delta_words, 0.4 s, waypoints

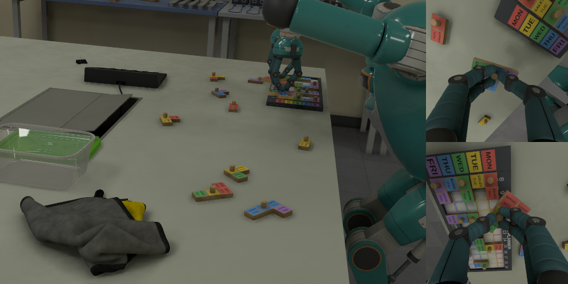R 257 453 1859, 1 100 0, -98 1 19, 2, tips 0 -9 146, 12 10 147, -12 9 147. L 244 445 1670, -1 100 -1, 96 1 28, 2, tips 0 10 145, 12 -9 147, -12 -10 146. Base. Camera 539, 2 36 93, 100 -7 0

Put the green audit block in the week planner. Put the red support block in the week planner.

R right 44 down 2 away 113 cw 34 close 2t500503499i500498499m500498499 L right 70 up 3 away 105 cw 9 close 2t500498499i500501499m500501500 B500500500
